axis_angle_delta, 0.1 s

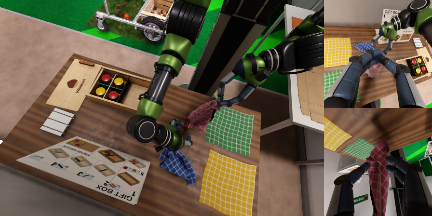R 578 -111 235, -58 34 -74, -51 -86 0, 34, tips 0 -26 145, 12 25 147, -12 25 147. L 504 -45 417, 64 -30 -71, -24 -95 18, 0, tips 0 3 144, 12 -1 147, -12 -6 146. Base. Camera 777 -179 813, -41 -8 -91, -34 94 7

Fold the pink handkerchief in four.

right position: -0.3 0.1 0.0; rotation: -0.28 -0.93 0.24 0.1; gripper: 2.8; thumb: 0.0 0.3 -0.1; index: 0.0 -0.3 -0.1; middle: 0.0 -0.2 -0.1
left position: 0.0 0.0 0.0; thumb: 0.0 -1.3 -0.7; index: 0.0 1.2 -0.6; middle: 0.0 1.0 -0.5
base: 0.0 0.0 0.0
